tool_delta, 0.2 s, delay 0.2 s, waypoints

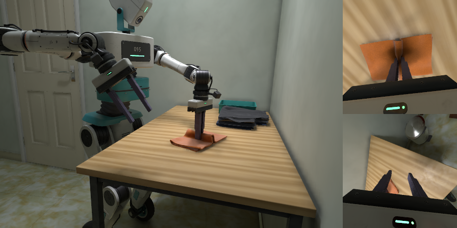R -100 161 712, 55 83 -5, -83 56 7, 59. L 129 316 965, 0 100 0, -64 0 -77, 11. Base. Camera 1120, 0 22 98, 100 -2 0

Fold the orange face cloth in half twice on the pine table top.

R499500500500501500500 L501501489500500500496 B500500500
